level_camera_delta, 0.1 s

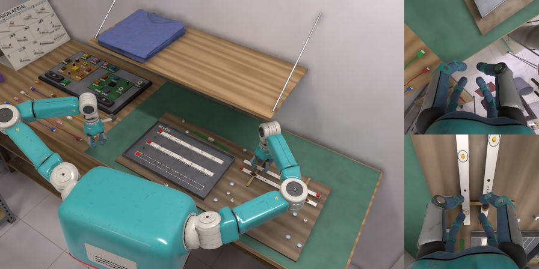R 294 1234 1031, -1 100 0, -98 -1 -22, 41, tips 0 -27 123, 27 0 123, 0 27 123, -27 0 123. L -421 1171 1095, 0 100 -1, 94 0 -35, 29, tips 0 21 123, 21 0 123, 0 -21 123, -21 0 123. Base. Camera 2116, 2 71 70, 100 -3 0

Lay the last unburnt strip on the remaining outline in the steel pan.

R549501477500500500499t500501500i500500500m500500500r500500500 L500500500500500500499t500499500i500500501m500500501r500500501 B500500500
